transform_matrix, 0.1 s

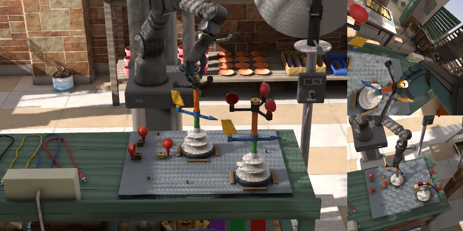R 530 194 1152, -4 4 -100, 69 -72 -5, 20, tips 10 23 104, 18 53 105, 4 57 105. Base. Camera 2282 200 1891, -89 -4 -45, -3 100 -3
matrix: 0.726 0.687 -0.037 0.530 0.688 -0.725 0.036 0.194 -0.002 -0.052 -0.999 1.152; gripper: 0.020; thumb: 0.010 0.023 0.104; index: 0.018 0.053 0.105; middle: 0.004 0.057 0.105
base: 0.000 0.000 0.000

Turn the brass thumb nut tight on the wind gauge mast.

matrix: 0.689 0.724 -0.039 0.530 0.725 -0.688 0.034 0.194 -0.002 -0.051 -0.999 1.154; gripper: 0.005; thumb: 0.021 0.041 0.098; index: 0.017 0.044 0.102; middle: 0.004 0.049 0.103
base: 0.000 0.000 0.001
